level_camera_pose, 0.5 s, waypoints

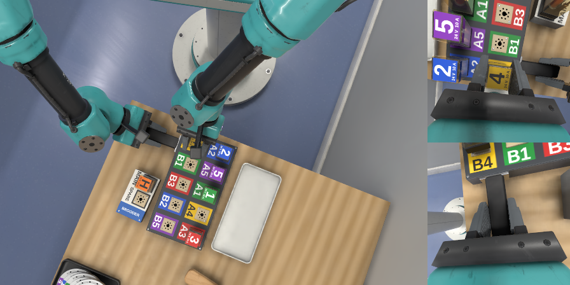R -151 855 115, 68 69 -23, -34 2 -94, 30. L -44 802 86, -19 82 -55, -94 1 34, 35. Camera 878, 0 99 11, 100 0 0
R462714279568569477466502406030 L489700271481582445406501534035

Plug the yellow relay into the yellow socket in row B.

R462714279569569477466503406000 L489704271481582446406501534000
